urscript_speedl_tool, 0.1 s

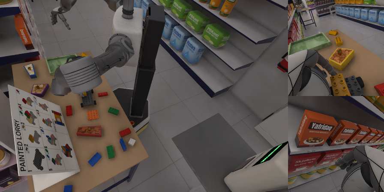R -499 646 1087, 1 100 0, -92 1 38, 104, tips 9 -10 133, 25 112 135, 7 113 135, -11 113 131. L -269 810 641, 36 92 15, 40 0 -92, 37, tips 13 -15 134, 18 -88 136, 7 -48 68, -11 -46 60. Base. Camera 867, 13 77 62, 99 -16 0

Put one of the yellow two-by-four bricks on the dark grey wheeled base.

speedl(in_tool([0.000, 0.000, 0.000, 0.00, 0.00, 0.00]), a=5) # right
rq_move(0) # right
set_thumb([0.000, 0.000, 0.000]) # right
set_index([0.000, 0.000, 0.000]) # right
set_middle([0.000, 0.000, 0.000]) # right
set_ring([0.000, 0.000, 0.000]) # right
speedl(in_tool([-0.007, -0.004, 0.021, 0.00, 0.00, 0.00]), a=5) # left
rq_move(202) # left
set_thumb([0.000, 0.000, 0.000]) # left
set_index([0.000, 0.000, 0.000]) # left
set_middle([0.000, 0.000, 0.000]) # left
set_ring([0.000, 0.000, 0.000]) # left
set_base([0.000, 0.000, 0.00])
